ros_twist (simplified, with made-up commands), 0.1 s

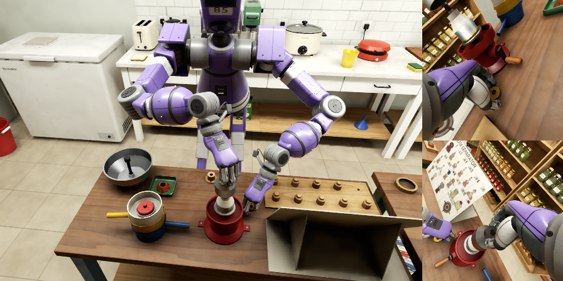R 567 55 258, -1 0 -100, 81 58 -1, 31, tips 15 23 124, 21 69 125, 5 69 125, -13 64 122. L 480 153 15, 0 0 -100, -82 57 0, 43, tips 15 -18 124, 24 -76 125, 7 -76 125, -10 -40 65. Base. Camera 1124 70 827, -78 -8 -62, -10 99 0

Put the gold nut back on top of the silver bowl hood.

right_twist: {linear: {x: 0.002, y: -0.001, z: -0.124}, angular: {x: 0.00, y: 0.00, z: 0.00}}
right_gripper: {position: 0.016}
right_thumb: {thumb_x: 0.000, thumb_y: 0.000, thumb_z: 0.000}
right_index: {index_x: 0.000, index_y: 0.000, index_z: 0.000}
right_middle: {middle_x: 0.000, middle_y: 0.000, middle_z: 0.000}
right_ring: {ring_x: 0.000, ring_y: 0.000, ring_z: 0.000}
left_twist: {linear: {x: 0.000, y: 0.000, z: 0.000}, angular: {x: 0.00, y: 0.00, z: 0.00}}
left_gripper: {position: 0.044}
left_thumb: {thumb_x: 0.000, thumb_y: 0.000, thumb_z: 0.000}
left_index: {index_x: 0.000, index_y: 0.000, index_z: 0.000}
left_middle: {middle_x: 0.000, middle_y: 0.000, middle_z: 0.000}
left_ring: {ring_x: 0.000, ring_y: 0.000, ring_z: 0.000}
cmd_vel: {linear: {x: 0.000, y: 0.000}, angular: {z: 0.00}}
